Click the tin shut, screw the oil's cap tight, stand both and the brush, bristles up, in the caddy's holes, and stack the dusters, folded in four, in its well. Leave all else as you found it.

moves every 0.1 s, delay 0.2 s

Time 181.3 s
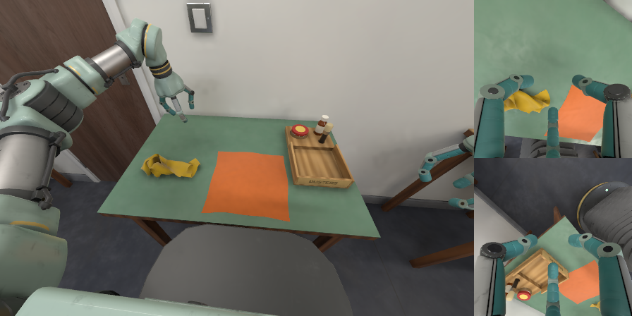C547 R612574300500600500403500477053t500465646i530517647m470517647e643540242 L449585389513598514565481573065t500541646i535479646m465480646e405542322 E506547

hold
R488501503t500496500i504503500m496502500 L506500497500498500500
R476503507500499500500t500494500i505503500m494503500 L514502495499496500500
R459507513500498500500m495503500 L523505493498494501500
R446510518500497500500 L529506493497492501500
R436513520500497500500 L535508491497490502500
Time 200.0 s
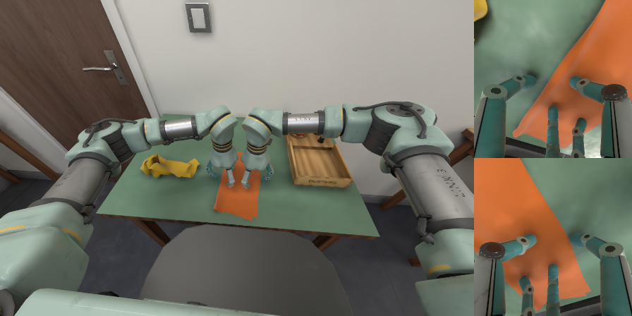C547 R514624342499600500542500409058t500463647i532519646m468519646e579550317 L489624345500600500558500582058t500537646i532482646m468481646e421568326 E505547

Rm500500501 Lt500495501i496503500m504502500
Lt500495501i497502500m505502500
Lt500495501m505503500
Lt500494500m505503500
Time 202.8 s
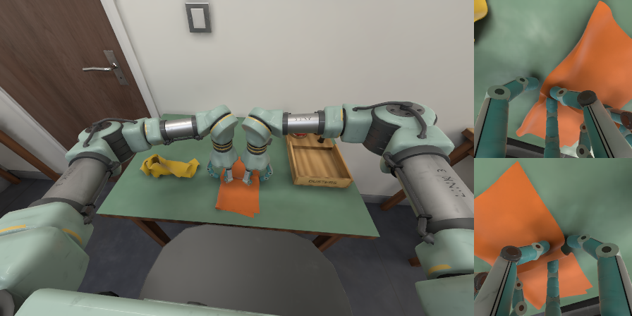C547 R514624342499600501543501410027t500486646i528516646m484509645e579550317 L489624345500600499558500582017t500504644i528483647m490492644e421568326 E505547

Rt500507497i500500501m505497498 Li498501501
Rt500508497i499500501m505497498 Li496501501
Rt500508496m505497497
Rt500507497m505497498 Li495500501
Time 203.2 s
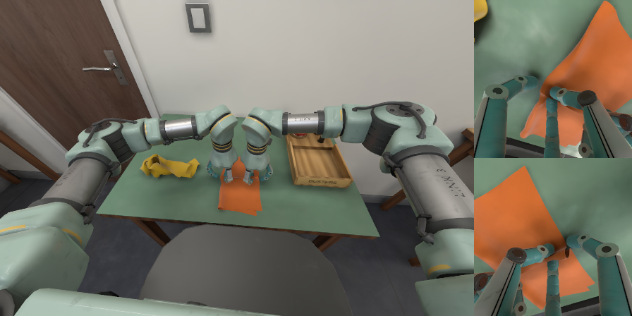C547 R514624342500600500543500410018t500494644i528516646m489507645e578550317 L489624345500600499558500582018t500504644i530484647m490492644e421568326 E505547

R501499499 L500499499i495500500
hold
Ri498501500 L500499499i497500499
R501498499 L500498499i500500499
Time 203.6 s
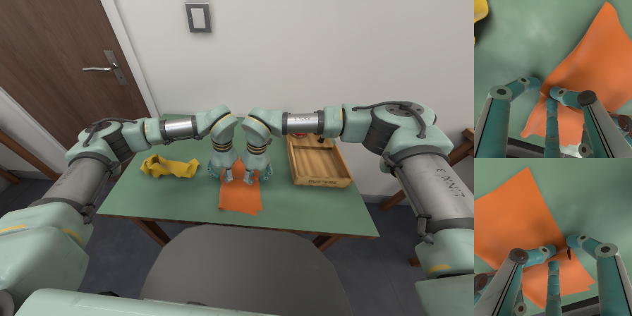C547 R514624342500600500543500410017t500496644i528516647m489508645e578550317 L489624345500600499558500582015t500504644i526484647m490492644e421567326 E505547

R501493499i499501500 L500493499i504500499
R501483499500500502500 L500483499500499498500i504500500e498496500
R501472500500500503500i501500500 L500472500500499497500e495492500
R502464500501500504500i501499500 L500464500501500496500
R503458503501500504500 L502457503501500496500
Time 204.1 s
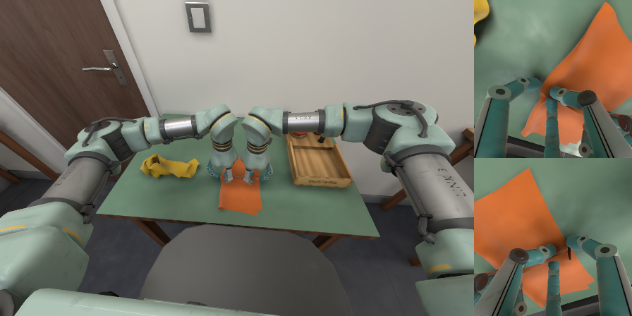C547 R514623342499600500543500410016t500497644i526517647m489508645e579549317 L489623344501600499557500582016t500504644i527484646m490492644e421567326 E505547

R505453507502500503500 L504452507502500497500
R507448511503500502500 L506448511502500498500
R509445515504500501500 L508446515503500499500
R510444517504500500500 L510445517504500499500
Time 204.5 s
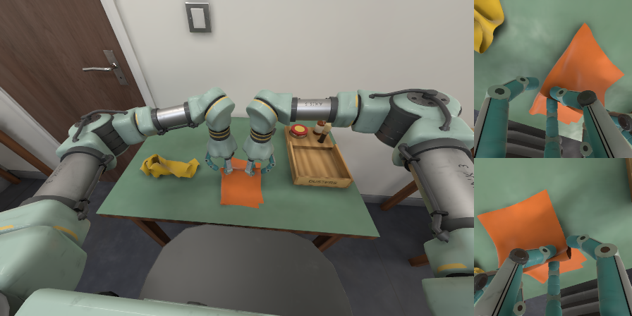C547 R515611343495600501543503410016t500497644i527516647m489508645e582542315 L489611345505600500557497582016t500504644i528484646m490492644e420561327 E505547

R511444520505500500500 L511445520505500499500
R513446523506500499500 L513446523506500499500
R514449527507500499500 L514448527507500500500
R516453531507500499500 L516453531508500500500
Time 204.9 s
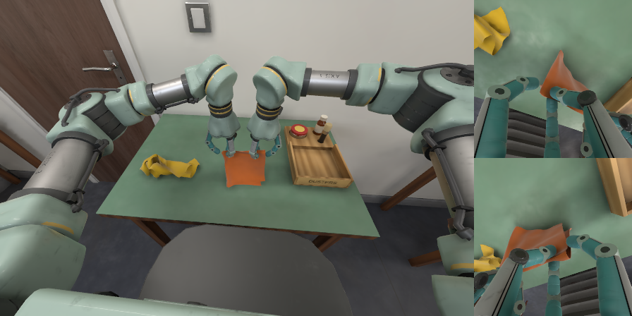C547 R518594349495600505542507410016t500497643i527516647m489508645e583531313 L492595351506600504557493582016t500504644i528484646m490492644e423550328 E505547

R519459535508500499500 L518458535509500500500
R519466535508500499500 L518466535509500499500
R517475532508500499500 L516474532508500499500
R512483523 L512483523506500499500
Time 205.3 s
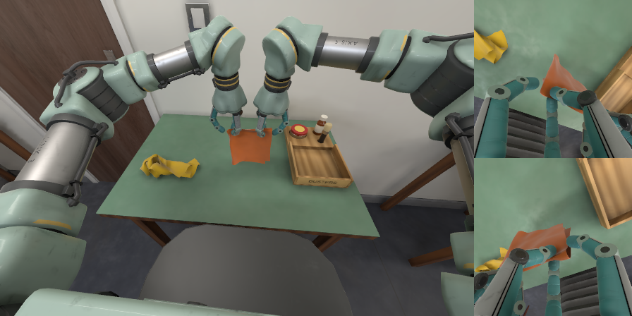C547 R522580358496599513542513410016t500497643i527516647m489509645e583522311 L497580361506599511557487581016t500504644i528484646m490492644e430538329 E505547

R507490513504500500500 L507490513
hold
R501497501
hold
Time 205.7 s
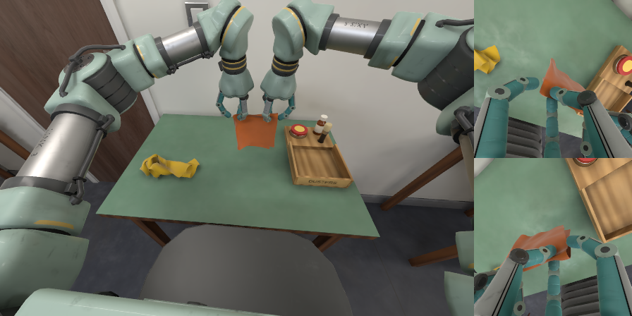C547 R527574367496598519543519411016t500497643i527516647m489509645e582519310 L501573369507598518557481580016t500504644i528484646m490492644e436533329 E505547

L500499499
hold
hold
hold
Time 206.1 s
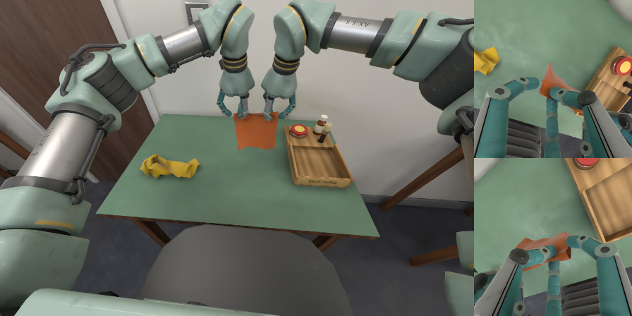C547 R527573368496598520543520412016t500497643i527516647m489509645e583519310 L502573370507598519557480580016t500503644i528484646m490492644e436533329 E505547

L499499499
R499499499
hold
hold
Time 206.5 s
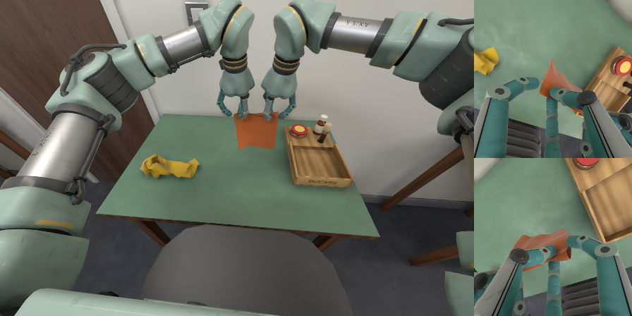C547 R527573368496598520542520412016t500497643i527516647m489509645e583519310 L502573370508598519557480580016t500503644i528484646m490492644e436533329 E505547

hold
hold
hold
hold
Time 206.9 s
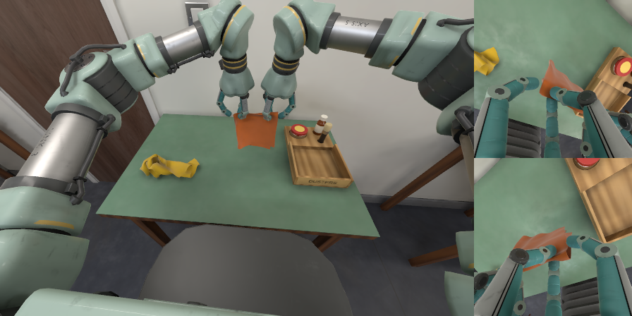C547 R527573368496598520542520412016t500497643i527516647m489509645e582519310 L501573370508598519557480580016t500503644i528484646m490492644e436533329 E505547

hold
hold
hold
hold
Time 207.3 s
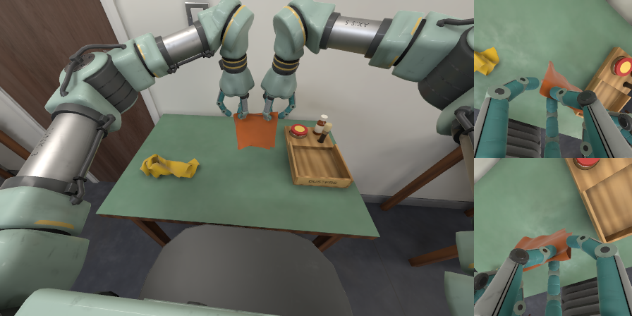C547 R527573368496598520542520412016t500497643i527516647m489509645e582519310 L501573370508598519557480580016t500503644i528484646m490492644e436533329 E505547

hold
hold
hold
hold
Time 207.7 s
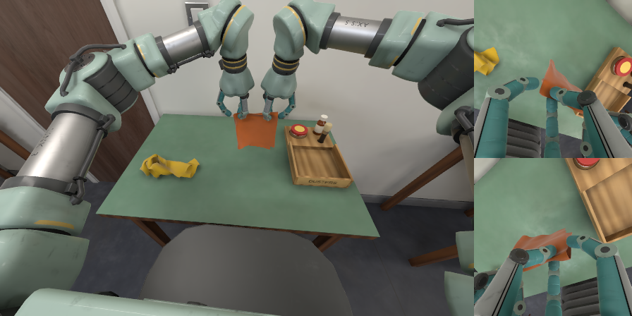C547 R527573368496598520542520412016t500497643i527516647m489509645e582519310 L501573370508598519557480580016t500503644i528484646m490492644e436533329 E505547

hold
hold
hold
hold
hold
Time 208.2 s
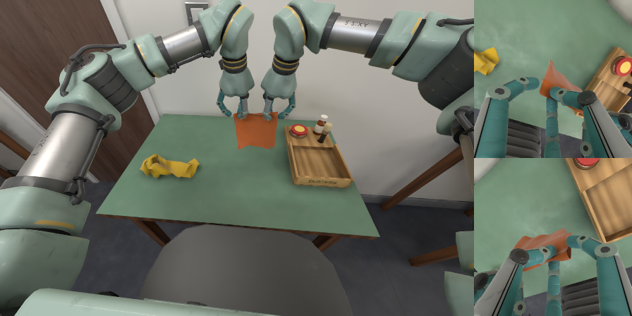C547 R527573368496598520542520412016t500497643i527516647m489509645e582519310 L501573370508598519557480580016t500503644i528484646m490492644e436533329 E505547

B500495500
B501484501
B502471502
B503459502
B503450501
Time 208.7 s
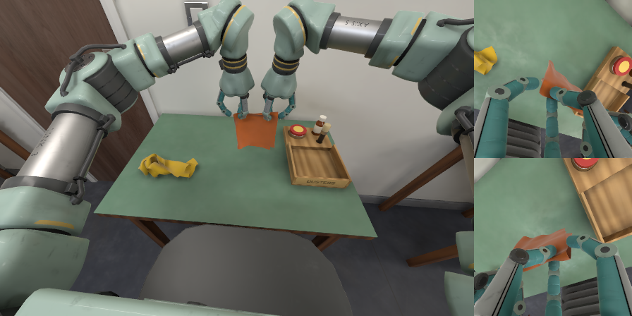C547 R528573368497598520543519412016t500497643i527516647m489509645e583519310 L502573370508598519557480580016t500503644i528484646m490492644e437533329 E505547

B504442502
B505437503
B505435503
B504436502
